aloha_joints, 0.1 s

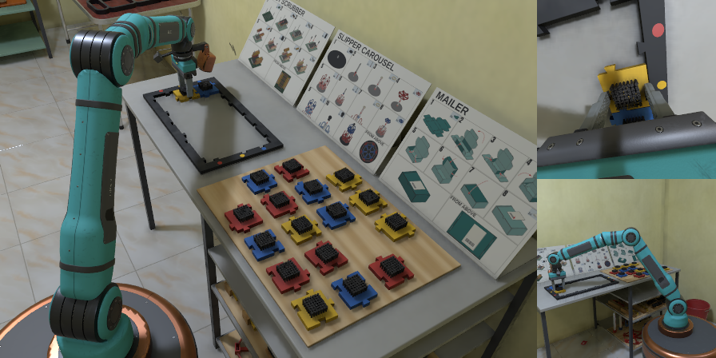R joints -40 28 81 0 70 50, 721 546 31, 0 0 -100, 18 98 0, 58. Camera -84 -807 893, 51 58 -63, 76 -66 2
[-0.692, 0.493, 1.421, -0.001, 1.223, 0.877, 0.53]

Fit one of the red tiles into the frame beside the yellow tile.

[-0.685, 0.464, 1.417, -0.001, 1.256, 0.870, 0.53]
